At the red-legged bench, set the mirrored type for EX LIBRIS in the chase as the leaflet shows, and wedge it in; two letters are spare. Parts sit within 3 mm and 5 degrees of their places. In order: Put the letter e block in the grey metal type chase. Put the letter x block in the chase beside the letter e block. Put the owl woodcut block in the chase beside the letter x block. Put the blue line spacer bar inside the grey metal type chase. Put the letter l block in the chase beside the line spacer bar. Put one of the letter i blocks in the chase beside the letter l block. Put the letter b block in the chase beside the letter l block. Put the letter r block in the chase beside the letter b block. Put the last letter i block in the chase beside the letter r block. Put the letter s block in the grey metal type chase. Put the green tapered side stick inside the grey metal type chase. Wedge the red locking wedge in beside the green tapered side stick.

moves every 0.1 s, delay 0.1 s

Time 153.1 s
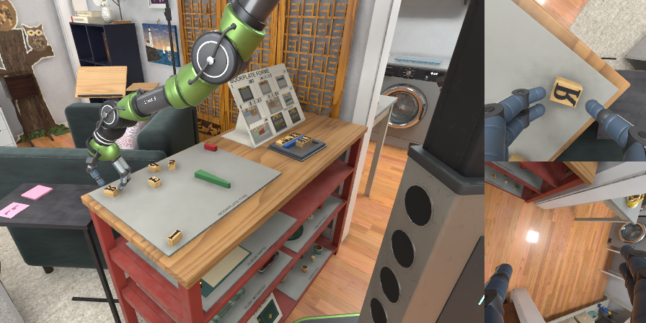C529 R669578488514579560518438576126t500425646i512574647m488574647e645541386 L398622440499600500401499511047t500533645i512469646m488469647e488525412

Lt500496500i500505500m500505500
Lt500496500i500504500m500504500
Lt500496500
Lt500499500i500501500
Lt500491498i500507498m500507498
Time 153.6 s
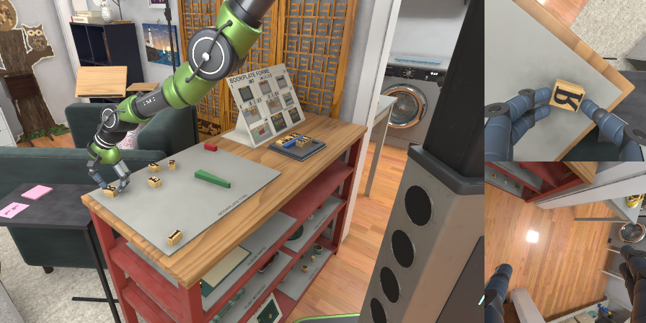C529 R669578488514579560518438576126t500425646i512574647m488574647e645541386 L398624440498600500401498511034t500527645i512476646m488476646e486524413

Lt500484495i500513496m500513496
L501495499t500482494i500515496m500514496
L501487499t500487496m500509498
L505479501501499500500t500493498i500513497m500501500
L511471503501496500500t500497500i500511498m500496502
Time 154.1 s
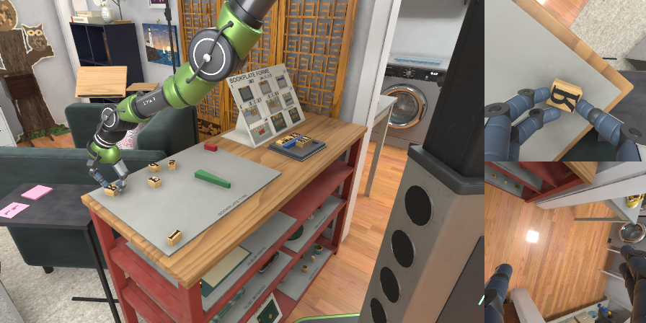C529 R669578488514579560518438576126t500425646i512574647m488574647e645541386 L398623440498600500401498511022t500520643i512474647m488489643e487524412

L523472509502489500500t500499500i500509498m500494502
L537479516504480500500t500501501i500508498m500494502
L552489523505471500500t500501500i500506498m500495501
L562495528506466500500i500505499m500496501
L568498531506462500500t500499500m500497501
